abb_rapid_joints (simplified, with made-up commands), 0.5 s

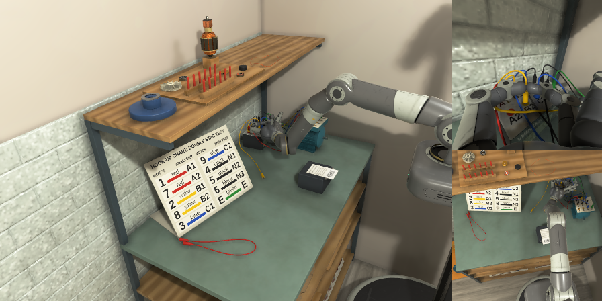R joints 9 77 -2 72 50 -72 98, 895 -280 128, 81 -58 0, -58 -81 -1, 0, tips 0 -13 158, 30 124 157, 0 9 160, -30 121 161. Torso joints 849. Base. Camera 160 1200 910, 47 -73 -49, -86 -51 -6
MoveAbsJ [9.5,76.7,-2.4,72.5,49.6,-72.4,97.9], v10, fine, tool0;
g_MoveTo 0.0;
Set_thumb [0.0,-13.0,158.2];
Set_index [30.3,124.5,157.1];
Set_middle [0.0,8.7,160.4];
Set_ring [-30.3,120.5,160.7];
Set_torso [848.6];
Set_base [0.0,0.0,0.0];

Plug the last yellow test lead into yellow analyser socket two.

MoveAbsJ [9.4,78.3,-2.3,71.1,49.8,-72.5,97.9], v20, fine, tool0;
Set_thumb [0.0,-8.0,155.6];
Set_index [30.3,116.7,163.8];
Set_middle [0.0,0.6,156.8];
Set_ring [-30.3,119.2,162.0];
